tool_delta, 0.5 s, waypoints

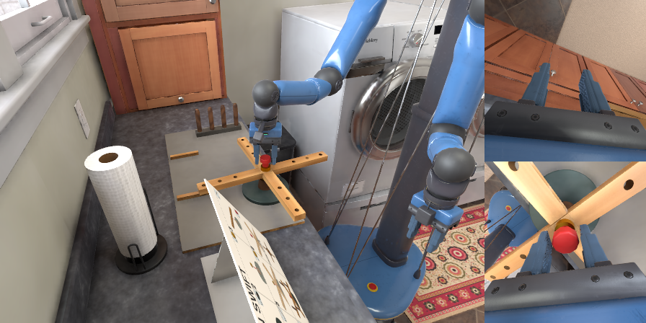R 51 546 807, 0 100 0, -100 0 10, 44. L 429 613 519, -2 100 -4, 49 -3 -87, 45. Base. Camera 683, -2 56 83, 100 4 0

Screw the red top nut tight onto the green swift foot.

R500500500500500414500 L500500500 B500500500
